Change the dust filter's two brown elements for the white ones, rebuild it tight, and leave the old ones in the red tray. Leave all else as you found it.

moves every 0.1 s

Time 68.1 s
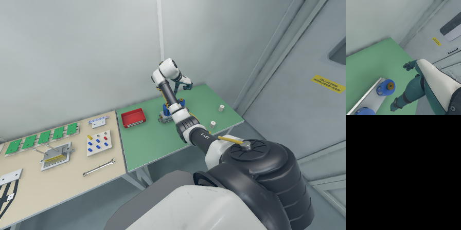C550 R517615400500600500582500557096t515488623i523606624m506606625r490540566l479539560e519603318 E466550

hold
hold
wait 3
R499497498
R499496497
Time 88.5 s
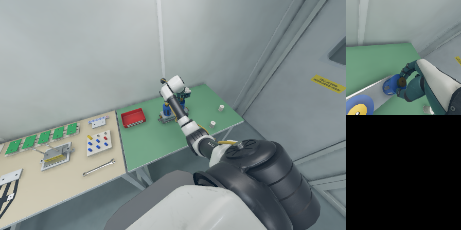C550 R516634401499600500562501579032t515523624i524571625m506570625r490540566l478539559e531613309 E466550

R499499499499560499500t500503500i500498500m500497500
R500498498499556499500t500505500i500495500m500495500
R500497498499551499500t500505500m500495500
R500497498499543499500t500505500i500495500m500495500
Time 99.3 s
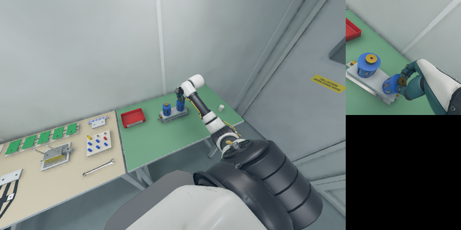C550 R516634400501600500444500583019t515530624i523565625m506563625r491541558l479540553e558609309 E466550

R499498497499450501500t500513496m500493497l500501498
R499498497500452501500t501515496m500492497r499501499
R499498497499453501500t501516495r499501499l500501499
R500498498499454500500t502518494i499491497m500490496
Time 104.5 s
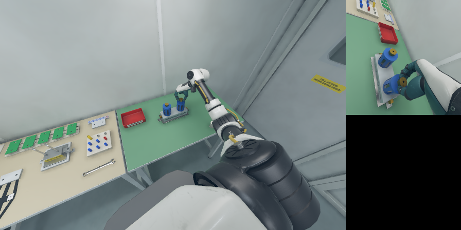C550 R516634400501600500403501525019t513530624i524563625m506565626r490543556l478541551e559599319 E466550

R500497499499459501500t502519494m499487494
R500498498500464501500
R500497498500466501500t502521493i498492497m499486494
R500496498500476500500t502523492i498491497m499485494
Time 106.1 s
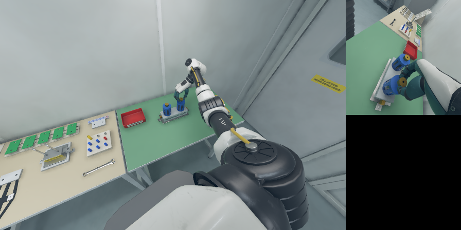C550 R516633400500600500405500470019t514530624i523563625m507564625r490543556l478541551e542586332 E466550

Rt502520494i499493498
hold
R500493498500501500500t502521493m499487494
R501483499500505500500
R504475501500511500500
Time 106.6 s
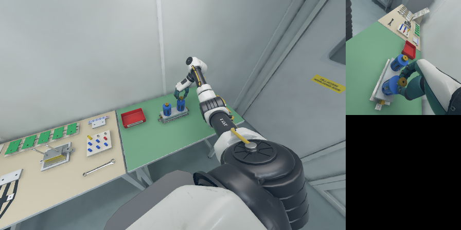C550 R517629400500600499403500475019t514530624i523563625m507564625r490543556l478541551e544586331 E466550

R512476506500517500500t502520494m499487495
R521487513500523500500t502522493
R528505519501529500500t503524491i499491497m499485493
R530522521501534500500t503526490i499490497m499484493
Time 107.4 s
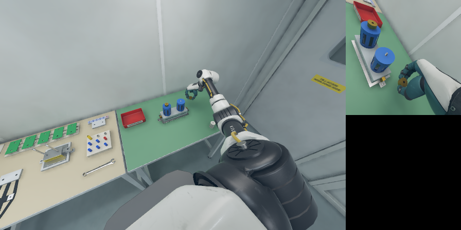C550 R536645415499600499419500559017t515531624i524562624m506565626r490543556l478541551e559593324 E466550

R514547509501536500500
R511544506501532499500t501523492i498493498m499484493
R506537503501523499500i498494498
R502529500501513499500t501522492m499485493
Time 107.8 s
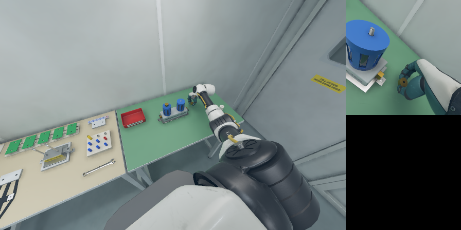C550 R540662418499600499449500586018t515531624i523562624m506565626r490543556l478541551e556600319 E466550

R500519499501506499500
R499511498t500513496i500496499m500491496
R499504498t500502500i500499500m499498500
R499500498500499500500t500498500i500502500m499501500
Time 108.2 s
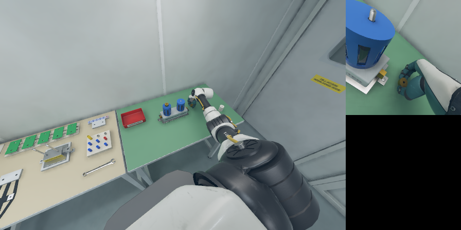C550 R540667418500600500451500587020t515529624i524562625m506565626r490543556l478541551e553601319 E466550

Rt500497500i500504500m500504500
Rt500494500i500507500m500507500r500499501l500499501
Rt500494500i500507501r500497503l500499504
Rt500494500i500504501m501505500r500498506l500499503
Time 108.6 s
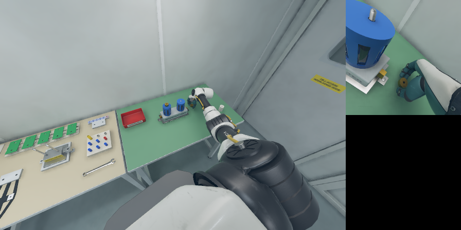C550 R540667418500600500451500587031t515524624i523570625m506570625r490540558l478540554e553601320 E466550

R500498498t501493500i500503501m501506500l501499506
R500493498t501481499i500515500m501519499r500500503
R500486498t500482500i500523500m500524499r500500502l501499504
R499481498t500488500i500517499m500514499r500500502l500500502
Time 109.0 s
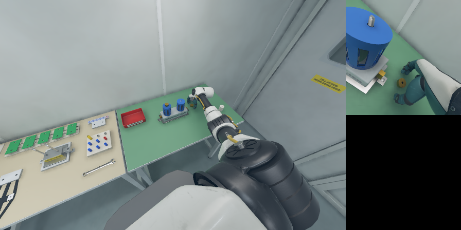C550 R540664418500600500451500587068t515506624i524588626m507591625r490540563l479539559e554601319 E466550

R497480497i500506499m500502500r500500502l500500501
R496480495i500499500m500496501r500500502
R494480494r500500502
R491479492
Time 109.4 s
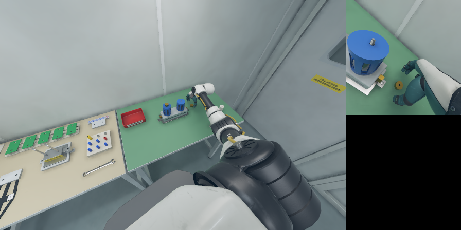C550 R538657416500600500451500587070t515504624i523589625m507589625r490540565l479539559e558602317 E466550

R487476490i500499500
R485473488
R483472487
R482471486
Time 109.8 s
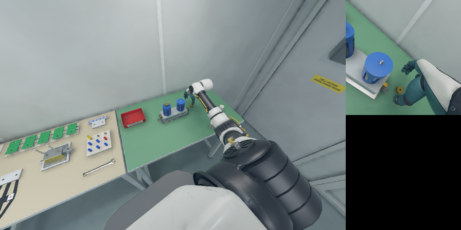C550 R532646412500600500451500587069t515504624i523589625m507589625r490540566l479539559e562604314 E466550

R480472485500500500500
R480473485
R479475485
R480477485
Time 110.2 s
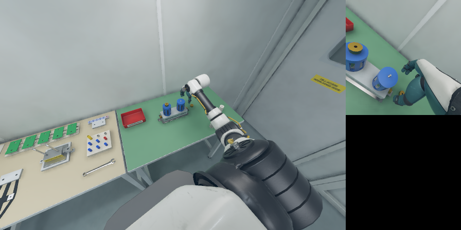C550 R524636406500600500451500587069t515504624i523589625m507589625r490540566l479539559e563605312 E466550

R480478485
R483484487
R487492490
R489499492
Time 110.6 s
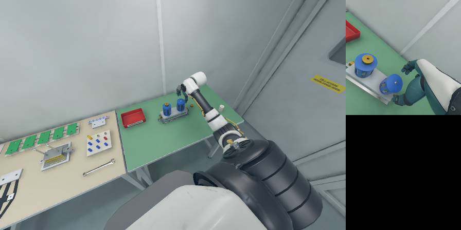C550 R518631402500600500451500587069t515504624i523589625m507589625r490540566l479539559e561607311 E466550

R491502493
R495508495
R498513497
R499514499
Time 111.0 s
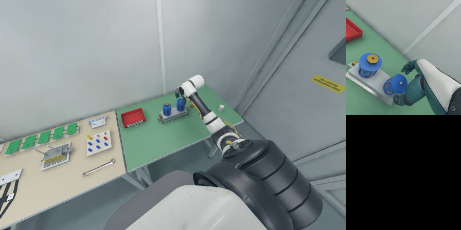C550 R516635400500600500451500587069t515504624i523589625m507589625r490540566l479539559e559609309 E466550

R499512499t500505500i500496500m500496500
R499509499t500513500i500488500m500488500
R500507499t500513500i500488500m500488500
R500503499t500503500i500499500m500499500
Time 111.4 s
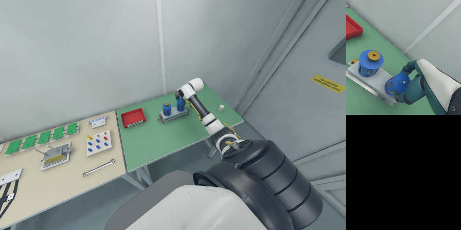C550 R516639401500600500451500587054t515512624i524580625m507581626r490540566l479539559e558610308 E466550

Rt500508500i500499500m500499499r500500499l500500499
R500501498t501516498i499495499m500495498r500500497l500500497
Rt501520497i499491499m499491498l501500497
Rt501518497r500500497
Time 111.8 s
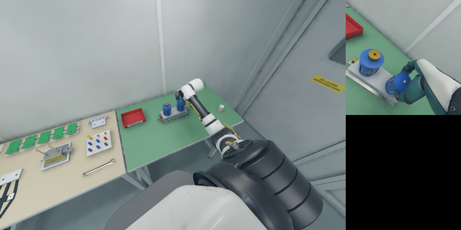C550 R516640400500600500451500587052t515514624i524581625m506582625r490540563l479539557e558610308 E466550

R499494499t501520497i499488499m500488498r500500497l501501498
R499481499l500500498
R499466500r500500497l500500498
R500456499r500500497l500500498
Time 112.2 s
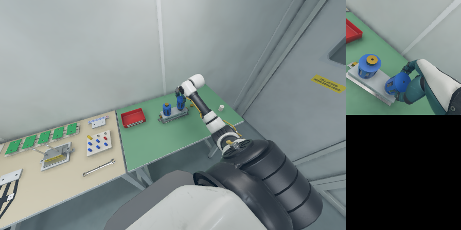C550 R516631400500600500451500587052t515514624i524580625m506581625r491540560l479540554e559608310 E466550

R501452498
R503450497r500501498l500501498
R509456493
R519470484500501500500
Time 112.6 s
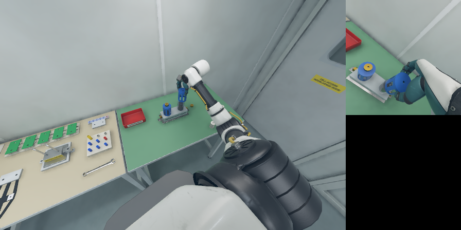C550 R519613399500600500451500587052t515514624i524580625m506581625r491541557l479541552e564602315 E466550

R524487476r499501499l500501499
R520506471
R514518468
R505528466m500490498r500502499
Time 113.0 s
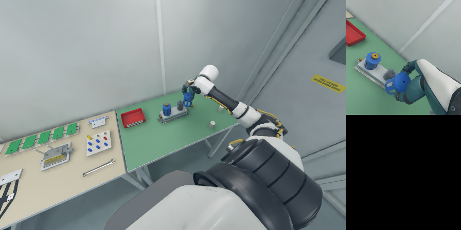C550 R526617387500600501452500588052t515514624i524580625m506581625r490541557l478542551e588588308 E466550

R495539464
R488547466
R485550472
R485548480
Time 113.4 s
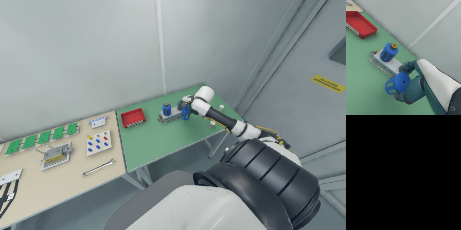C550 R522637374499600500452500588052t515514624i524580625m506581625r490543556l478542551e590597296 E466550

R489544487
R493538493
R497526498500499500500
R498516499t501515498i499492499m500493499
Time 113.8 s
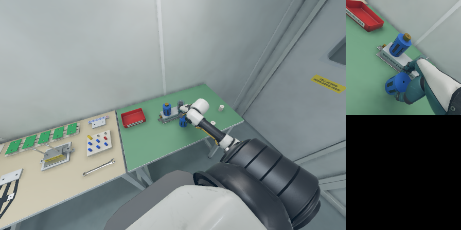C550 R520651372500600500451500587052t515514624i524580625m506581625r490543556l478542551e579612286 E466550

R499506500t500504500i500498500m500498500
Rt500499500i500501500m500501500
Rt500497500i500503500m500503500
Rt500494500i500505500m500505500
Rt500494500i500506500m500506500r500499502l500498504
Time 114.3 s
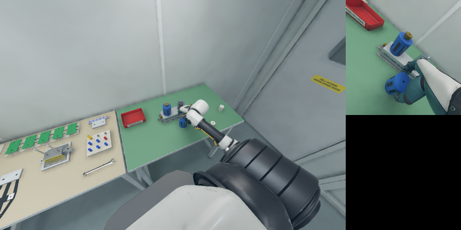C550 R520652372499600500451500587059t515510624i524584625m506584625r490543556l478542551e578613286 E466550

Rt500496500i500503500m500503500r500498506l500499503
Rt500499500r500499504l501498506
Rm500499500r500497504l501499504
R499499500r500498504l501499504
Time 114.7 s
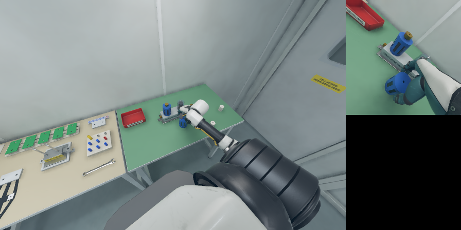C550 R520652372499600500451500587066t515506624i524587625m506588625r490541561l479539557e578613286 E466550

R499500501l500500502
Rl500500502
Rr500501501
Rr500501501
Rr500501501
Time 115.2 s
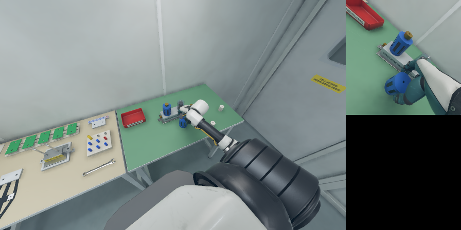C550 R520653372499600500451500587065t515506624i524587625m506587625r490540565l479539560e578613286 E466550

hold
R499491500r500500501
R499479500t500501500i500498500m500499500
R494472502t500503500m500498500
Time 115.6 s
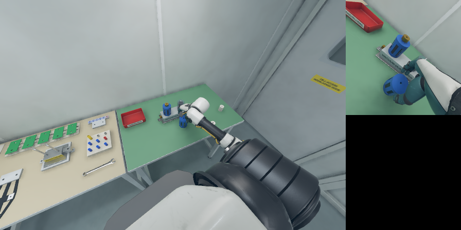C550 R520647373499600500451500587064t515507624i524586625m506587625r490540566l479539560e580612287 E466550

R486473507t500509500i499495500m500495500r500500498l500500498
R478473518t500504500i499498500m500498500r500500499l500500499
R472469530t500499500i500501500m500501500r500500501l501500500
R478468541500500499500m500502500r500500501l500500501
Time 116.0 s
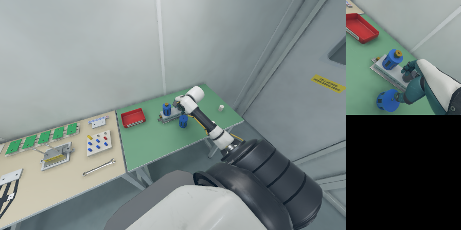C550 R511636382499600500451500587059t515511625i524584625m506585625r490540566l479539559e568614296 E466550

R491470550t500497500l500500501
R506481548
R516495537
R517511522
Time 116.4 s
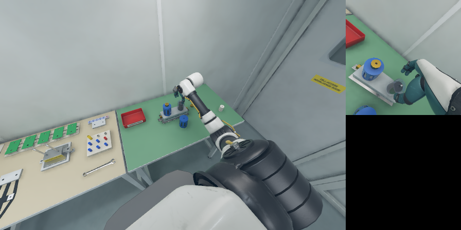C550 R514631399500600499451501587061t515509625i524585625m506585625r490540566l478539560e558609309 E466550

R509522509t500501500i500499500m500499500
R502525500t500512500i500488500m500488500
R499520498
R499511498t500502500i500497500m500496500
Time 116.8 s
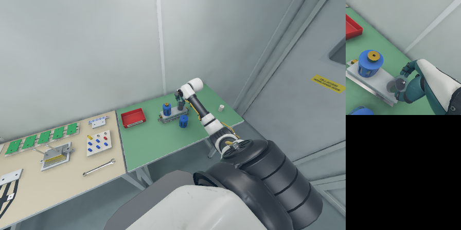C550 R515640401500600500451500587047t515515625i524576626m506577626r490540566l478539560e557610309 E466550

Rt500504499i499502500m500501499l500500499
Rt501512498i499499499m500498498r500500497l501500497
Rt501517497i499494499m500494498
Rt501515498r500500497l501501497
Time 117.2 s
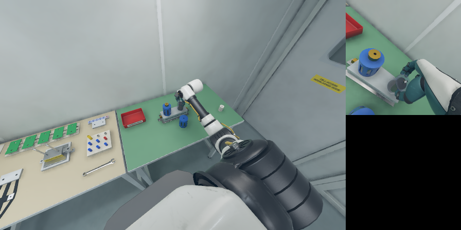C550 R515641401500600500451500587046t516517624i523577625m506578624r490540563l479539557e557611308 E466550

R500495500t500517497i500491499m500490499r500500497l501500497
R499484500r500500497l500500498
R499471500r500500497l500500498
R500460499i499493499r500500497l500500498
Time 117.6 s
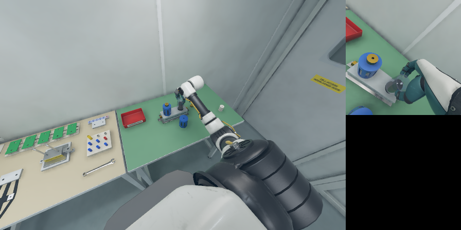C550 R516634401500600500451500587045t515517624i524576625m506577625r491540560l479539554e558609309 E466550

R500455499
R502452499t501517497r500501498l500501498
R506456498
R516468498
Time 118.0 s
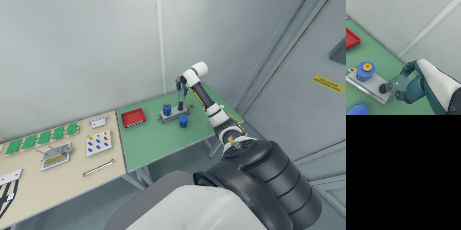C550 R518616401500600500451500587045t515517624i524576625m506578625r491541557l479540552e561603315 E466550

R527486498r499501499l500501499
R538508498
R542527497
R540540497r500502499
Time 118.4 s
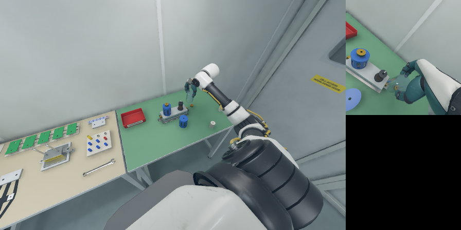C550 R533622400500600500451500587045t515517624i524576625m506578625r490541557l478541551e580594312 E466550

R535547497
R527552498
R520553499
R510546499
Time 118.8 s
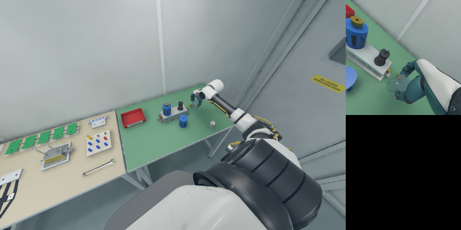C550 R544644400500600500451500587045t515517624i524576625m506578625r490543556l478541551e586594305 E466550

R504536499
R500523499
R499513498t501512498i499495499m500494498
R499505499t500504500i500499500m500498500
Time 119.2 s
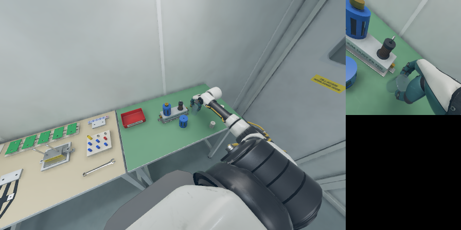C550 R544653400500600500451500587046t516516624i524576625m506578625r490543556l478541551e582600303 E466550

Rt500499500i500501500m500501500
Rt499497500i500503500m500504500
Rt500495500i500505500m500505500
Rt500494500i500506500m500505500r500498503l501498503
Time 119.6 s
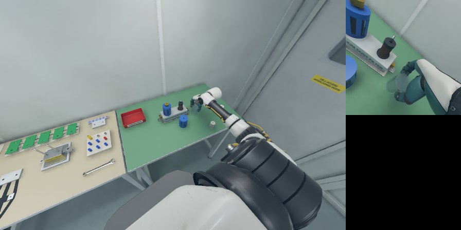C550 R544654400500600500451500587054t515512624i524581625m506582625r490543556l478541551e581601303 E466550

Rt500496500i500504500m500502500r500498506l500498505
Rt500499500r500499504
Rr500500502
Rr500500502l501500502
R499498498l501500502
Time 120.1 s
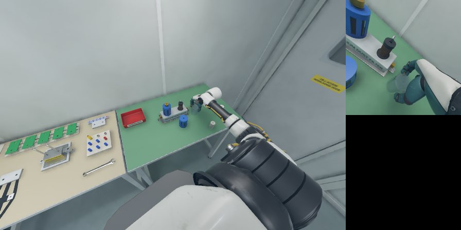C550 R544654400500600500451500587058t515510624i524583625m507583625r490541561l478539556e581601303 E466550

Rr500500502
Rr500500502l500500502
Rr500500502
Rr500500502l500500502
hold
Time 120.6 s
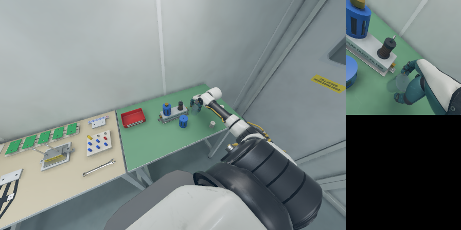C550 R544654400500600500451500587058t515510624i524583625m507583625r490541565l479539559e582601303 E466550

R499492499500502500500r500499501
R499483499500506500500
R499477499500513500500
R497476499500521500500t500502500i500498500m500499500
